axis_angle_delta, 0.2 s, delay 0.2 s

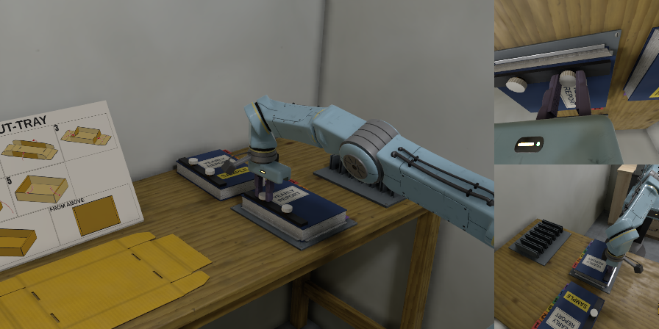R 787 -4 867, 0 0 -100, 100 6 0, 23. Base. Camera -174 901 1531, 68 -61 -41, -66 -75 3

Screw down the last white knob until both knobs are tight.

position: 0.1 -0.1 0.0; rotation: -0.02 -0.03 -1.00 7.0; gripper: 0.0
base: 0.0 0.0 0.0
